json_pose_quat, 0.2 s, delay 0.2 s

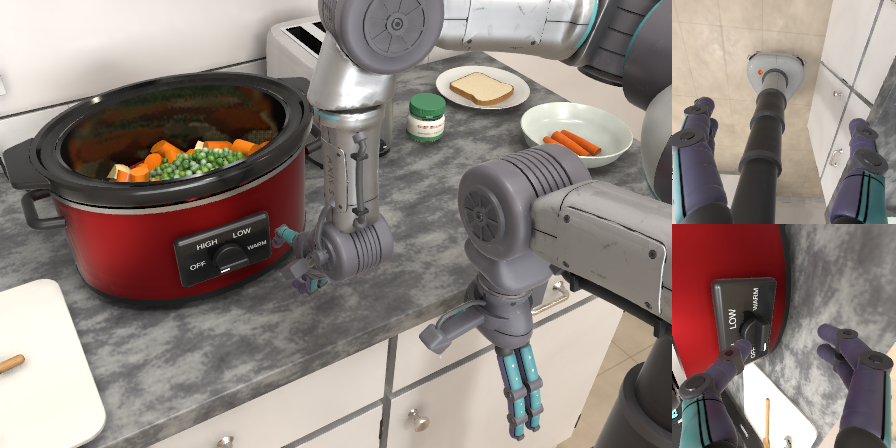R 291 -351 130, 6 -72 -69, -24 66 -71, 43, tips 0 -28 96, 8 27 97, -8 27 97. L 273 -40 250, 0 0 -100, 0 -100 0, 83, tips 0 50 96, 8 -49 97, -8 -49 97. Camera 530 175 658, -39 -67 -63, -87 49 1
{"right": {"position": [0.291, -0.351, 0.130], "rotation": [0.018, 0.122, -0.911, 0.394], "gripper": 0.043, "thumb": [0.000, -0.028, 0.096], "index": [0.008, 0.027, 0.097], "middle": [-0.008, 0.027, 0.097]}, "left": {"position": [0.273, -0.040, 0.250], "rotation": [0.000, -1.000, 0.000, 0.000], "gripper": 0.083, "thumb": [0.000, 0.050, 0.096], "index": [0.008, -0.049, 0.097], "middle": [-0.008, -0.049, 0.097]}}

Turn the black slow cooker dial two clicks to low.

{"right": {"position": [0.315, -0.349, 0.127], "rotation": [0.009, 0.074, -0.848, 0.525]}}
